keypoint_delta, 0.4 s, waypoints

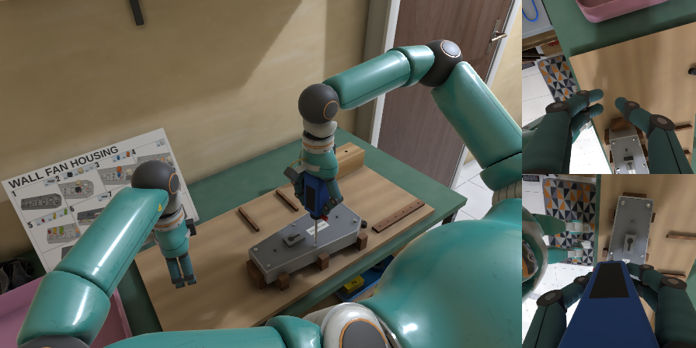R 87 505 548, 2 100 -3, -64 3 77, 36, tips 0 -23 145, 12 29 146, -12 30 146. L -197 561 428, 0 100 0, -25 0 97, 16, tips 0 17 146, 12 -16 147, -12 -15 146. Base. Camera 736, -5 60 80, 100 7 0

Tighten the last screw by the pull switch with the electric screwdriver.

R558482540489500508512499489t500529487i500480495m500479495 L500500500499501504501501495t500500500i500500500m500499500 B500500500
